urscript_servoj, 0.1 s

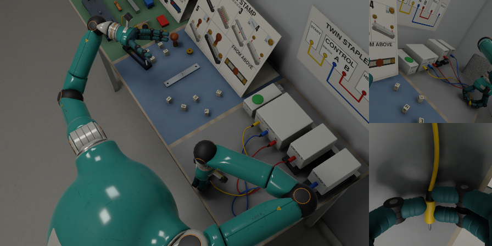R joints 116 47 -75 134 -89 87 100, 318 -39 11, 0 0 -100, -98 -22 0, 5, tips 0 -13 129, 12 9 130, -12 10 130. L joints 29 62 46 100 -48 79 -113, 463 375 252, 45 -89 -7, -81 -44 39, 126, tips 0 75 145, 12 -74 147, -12 -74 147. Torso joints 342. Base. Camera 16 -400 1310, 26 40 -88, 76 -65 -7
servoj([2.0242, 0.8197, -1.3162, 2.3459, -1.5453, 1.5268, 1.7505]) # right
rq_move(245) # right
set_thumb([0.000, -0.013, 0.129]) # right
set_index([0.012, 0.009, 0.130]) # right
set_middle([-0.012, 0.010, 0.130]) # right
servoj([0.5052, 1.0874, 0.8010, 1.7419, -0.8330, 1.3775, -1.9666]) # left
rq_move(0) # left
set_thumb([0.000, 0.075, 0.145]) # left
set_index([0.012, -0.074, 0.147]) # left
set_middle([-0.012, -0.074, 0.147]) # left
set_torso([0.342])
set_base([0.000, 0.000, 0.0000])

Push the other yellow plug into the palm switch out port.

servoj([2.0402, 0.8243, -1.2977, 2.3442, -1.5156, 1.5362, 1.7486]) # right
rq_move(255) # right
set_thumb([0.000, -0.009, 0.127]) # right
set_index([0.012, 0.006, 0.129]) # right
set_middle([-0.012, 0.007, 0.129]) # right
set_base([0.000, 0.000, -0.0001])
